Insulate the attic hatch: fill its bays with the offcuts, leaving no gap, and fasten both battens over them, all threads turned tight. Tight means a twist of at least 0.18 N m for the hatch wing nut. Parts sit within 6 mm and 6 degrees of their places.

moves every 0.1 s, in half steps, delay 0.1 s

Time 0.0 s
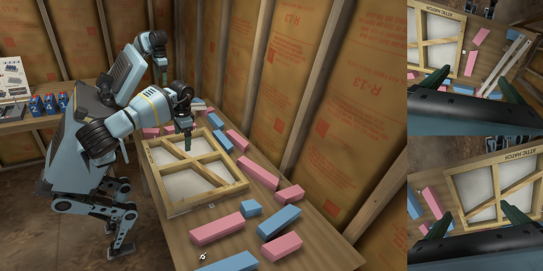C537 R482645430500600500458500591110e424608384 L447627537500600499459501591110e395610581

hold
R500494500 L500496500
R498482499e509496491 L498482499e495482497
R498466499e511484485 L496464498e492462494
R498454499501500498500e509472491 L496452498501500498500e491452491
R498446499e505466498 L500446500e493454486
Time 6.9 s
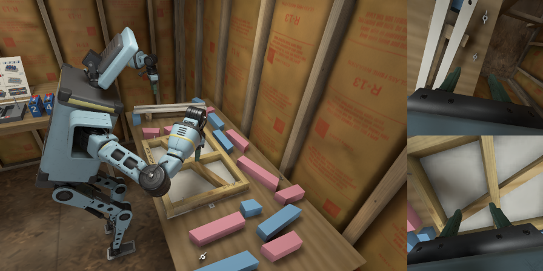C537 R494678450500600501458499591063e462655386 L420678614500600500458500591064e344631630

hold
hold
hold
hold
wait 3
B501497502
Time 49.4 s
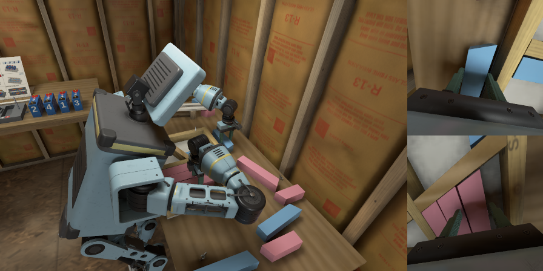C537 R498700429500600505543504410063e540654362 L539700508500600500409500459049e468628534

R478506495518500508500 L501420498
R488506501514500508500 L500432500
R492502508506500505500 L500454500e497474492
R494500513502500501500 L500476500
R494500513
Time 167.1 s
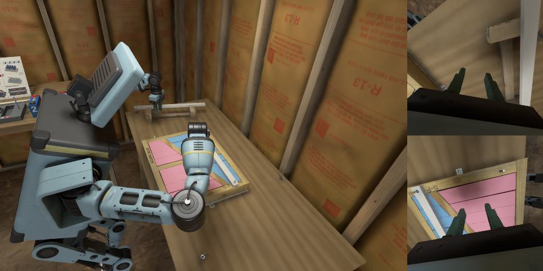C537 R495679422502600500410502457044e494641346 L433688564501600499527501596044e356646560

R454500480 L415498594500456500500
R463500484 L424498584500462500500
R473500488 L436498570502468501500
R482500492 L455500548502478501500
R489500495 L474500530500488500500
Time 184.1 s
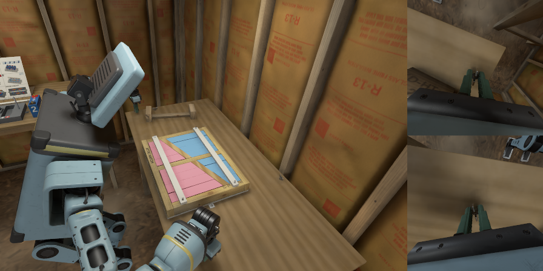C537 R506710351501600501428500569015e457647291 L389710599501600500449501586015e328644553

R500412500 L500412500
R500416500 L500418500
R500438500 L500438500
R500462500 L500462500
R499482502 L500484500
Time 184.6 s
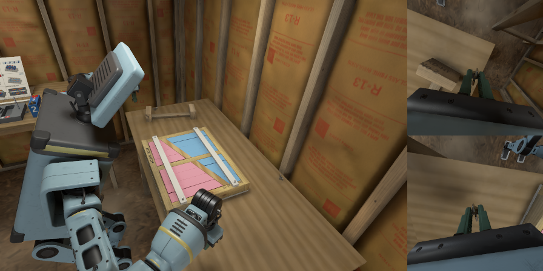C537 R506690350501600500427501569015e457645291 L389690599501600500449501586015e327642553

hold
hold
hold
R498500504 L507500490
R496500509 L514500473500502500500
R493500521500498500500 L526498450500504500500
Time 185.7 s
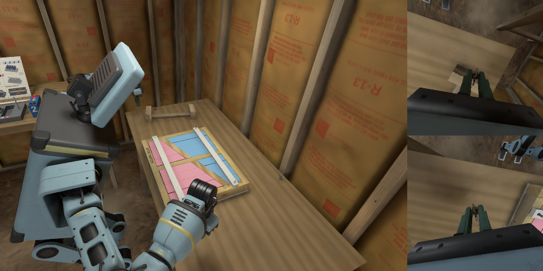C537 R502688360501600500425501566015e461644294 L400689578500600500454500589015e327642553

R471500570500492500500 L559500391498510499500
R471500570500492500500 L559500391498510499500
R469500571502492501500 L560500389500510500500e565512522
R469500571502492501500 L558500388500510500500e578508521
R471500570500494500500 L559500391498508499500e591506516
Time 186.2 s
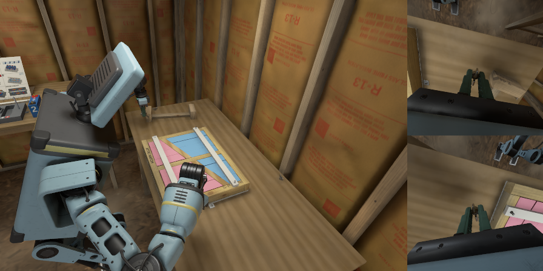C537 R494688378502600500421501561015e473645304 L416689548500600500462500593015e339645557

R472500569500494500500 L558500392498508499500e597506512
R474498563500494500500 L559500391498510499500
R476502555500494500500 L556500392500510500500
R481508542502496501500 L550502402500508500500
R486510531502496501500 L544502419498506499500
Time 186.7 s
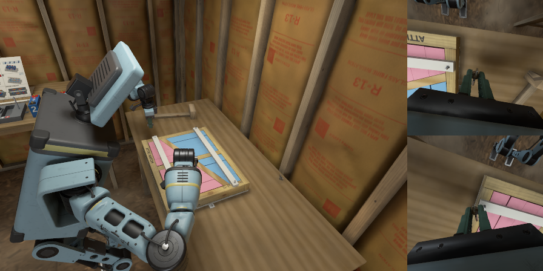C537 R487688394502600500418502557015e484646319 L430689521500600500470500595015e367647560

R492510518 L528510447498504499500e560502487
R497508507e504498506 L514516473
R499506502 L504510491498502499500
L501502498
hold
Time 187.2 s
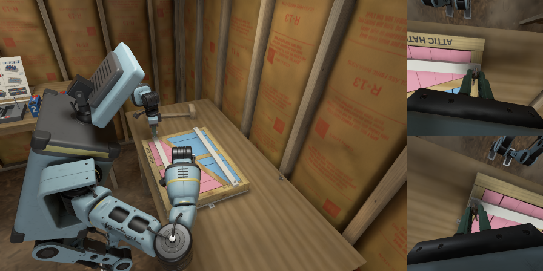C537 R484691400502600501416501555015e486646323 L438691505500600500474500597015e382649557

hold
hold
R500502500 L500504500
R498506499 L502508501
R498508499 L502508501502500501500
R500508500 L500508500
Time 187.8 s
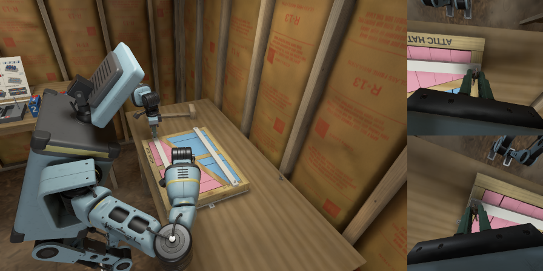C537 R484691400501600501416501555015e486647323 L438692505501600500474501597015e382649557

R500510500 L498510499
R500512500 L498514499
R500514500 L498520499
R502512501498504499500 L498526499499504502500
R502508501498528499500 L498526499499528502500
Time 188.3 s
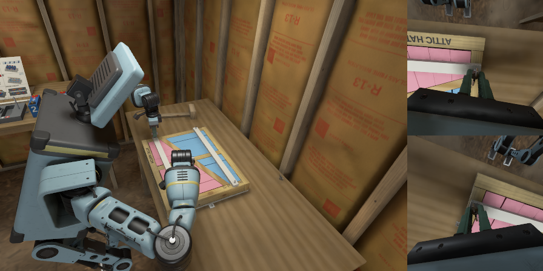C537 R484695400502600501417501555015e486648322 L438693505501600501474500597015e382649557

R500504500500556500500 L498522499499558502500
R500504500500582500500 L498518499499582502500
R500504500500598500500e500496500 L500508500500598500500e498498499
R500504500500606500500 L500508500499606502500e497496501
R500504500500606500500 L500508500499604502500
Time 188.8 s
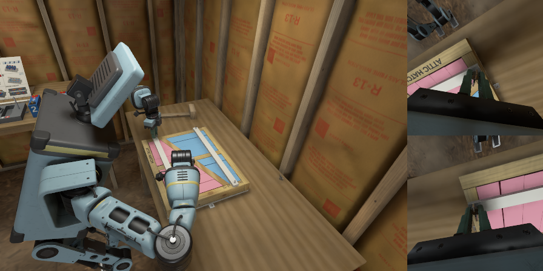C537 R484695400502600500468500595015e486648323 L438695505501600500540499592015e381650557

R500504500500592500500 L500506500501592503500
R500504500500572500500 L500506500502574501500
R500502500500542500500 L500506500500542500500
hold
hold
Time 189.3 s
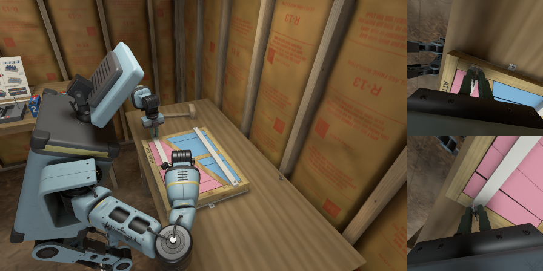C537 R484695400502600500531499595015e486649323 L438695505501600500586499551015e381651557

hold
R500504500500500500527 L500506500502502501527
hold
L500506500499500502500
hold
R500498500
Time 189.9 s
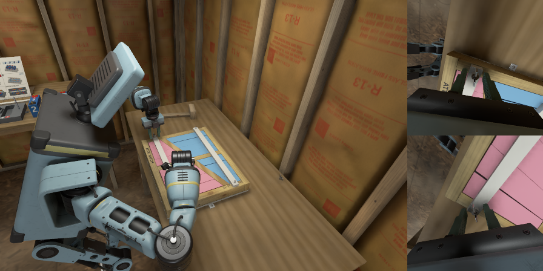C537 R484695400502600500531500595042e486649323 L438696505500600500587500550042e381651557

hold
hold
hold
R515496485500492500500 L500496480500490500500
R527494468502482501500 L498494460500480500500
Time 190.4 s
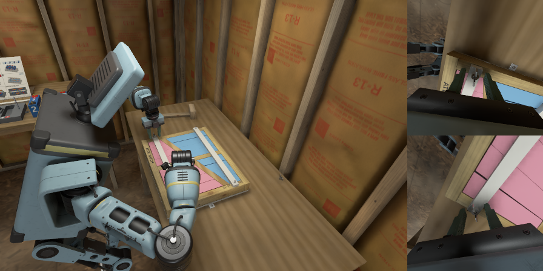C537 R484695400502600500530500595042e486649323 L438696505500600500586500551042e381651557

R520496459502478501500 L492496455500478500500
R508498458500478500500 L479498463500478500500
R490500467498478499500 L471500481500478500500e497492501
R476500476498478499500 L465500495500478500500
R466500487500478500500 L467500510500478500500
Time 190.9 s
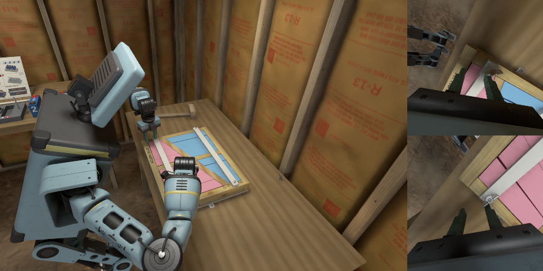C537 R487694390502600500510499599042e480648314 L434695496501600500574499568042e386650556

R468500499500478500500 L471500520500478500500
R470500513499476502500 L485500528500478500500
R478500525499476502500e517494525 L500500535500478500500
R493500536500478500500 L519500532499478502500
R509500539500478500500 L531500524501478503500
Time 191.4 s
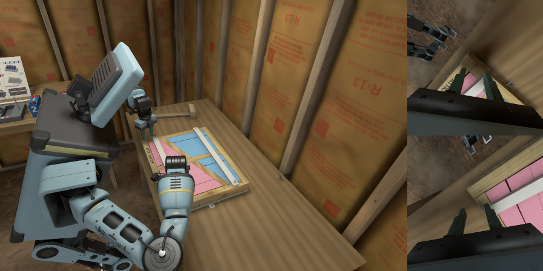C537 R480694392502600500489500599041e481648314 L430695502501600500558500581041e377650558

R526500531500478500500 L538500508502476501500
R538500519500478500500 L542502490501478498500
R544500509502478501500 L540500478501478498500
R546500500502478501500 L536500472500478500500
R538502484500478500500 L520500465500478500500
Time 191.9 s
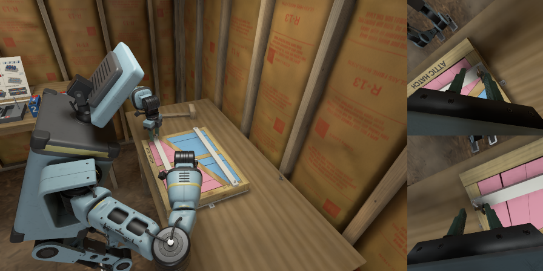C537 R488694398501600500468500595042e485648321 L440695501500600500539499592042e385651556

R524500469501478498500 L499500462500478500500
R505500465501480498500 L481500470500478500500
R486500468500478500500 L469500482498480499500
R474500475498478499500 L465500495498478499500
R470500483498478499500 L467500505500478500500e474492508
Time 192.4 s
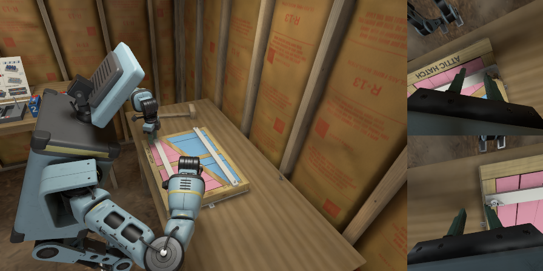C537 R490694391501600501449500586042e481648315 L437695494501600500520500598042e390651554

R468500499500478500500 L474500519500478500500
R471500516500478500500 L486500531500478500500
R479500532499478502500 L504502537500478500500
R491500540499478502500 L519500537500478500500
R508500541500478500500 L533500525500478500500
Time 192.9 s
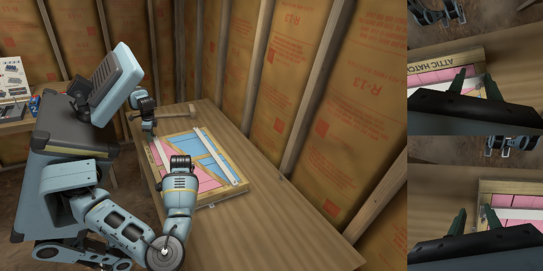C537 R484694393502600500434501575041e482648316 L433695499501600500501500600041e382650557

R524500535500478500500 L541500511500478500500
R536500527500478500500e515494526 L545500498502478501500
R540500518500478500500 L544500489500478500500
R539500500500478500500 L530500476500478500500
R533500484502478501500 L515500465501478498500
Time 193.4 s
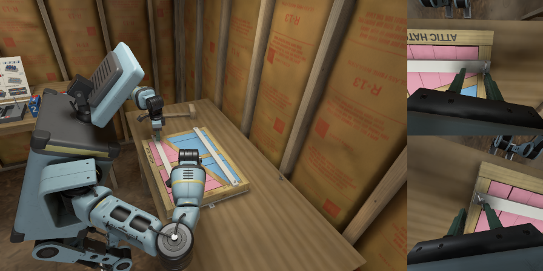C537 R490694401501600500420501560042e486648324 L443695502500600500480500598042e388651555

R519500471501478498500 L497500466501478498500
R500500465501478498500 L479500473500478500500
R487500466500478500500 L469500482500478500500e491494505
R481500470500478500500 L465500489500478500500
R472500485500478500500 L469498506500478500500
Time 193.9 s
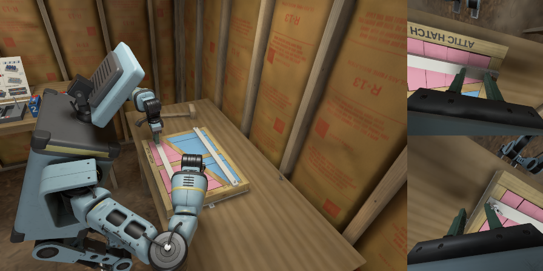C537 R493694394501600500408501540042e483648318 L441695495501600501458500591042e392651554

R465500504500478500500 L474500524498478499500
R471500522498478499500 L488500536498478499500
R477500533497478501500 L504500541499478502500
R489500541499476502500 L519500537501478503500
R505500544502478501500 L530500531502478501500
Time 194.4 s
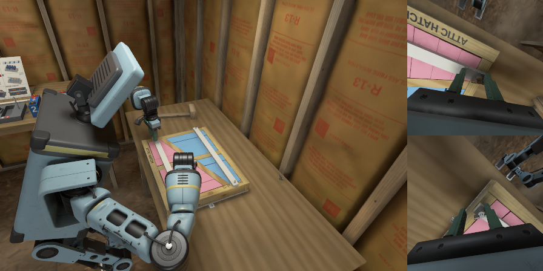C537 R486694396502600500402502522042e484648319 L437695501501600500442501581042e384650556

R517500540502478501500 L539500520500478500500
R527500534500478500500e515494531 L541500507500478500500
R535500515500478500500 L535500489501478498500
R538500499500478500500 L528500475501478498500
R530500482500478500500 L512500468500478500500
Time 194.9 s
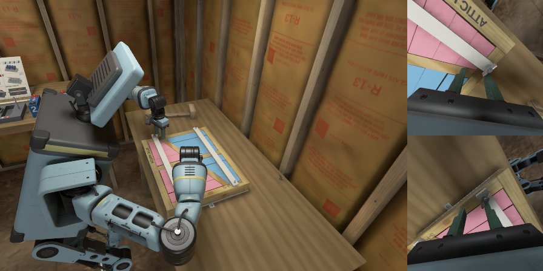C537 R491694405501600500400501500042e488648328 L446695504500600500426500567042e389651555

R515500472500480500500 L494500469500478500500
R503500464501480498500 L480500471501478498500
R494500464501478498500 L472500475500478500500
R479500473500476500500 L467500490500478500500
R466500487500478500500 L467500511500478500500
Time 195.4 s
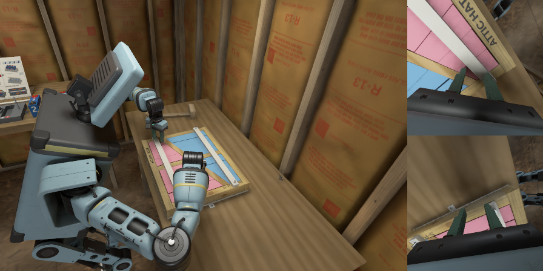C537 R494694397502600501402502478042e485648321 L444695497500600501413500548042e393651553

R462500507500478500500 L476502531500478500500e460492515
R465500524499478502500 L487502540499478502500
R474500534499478502500 L500500544499478502500
R480500535500478500500 L508500541500480500500
R486502511 L496502518500488500500
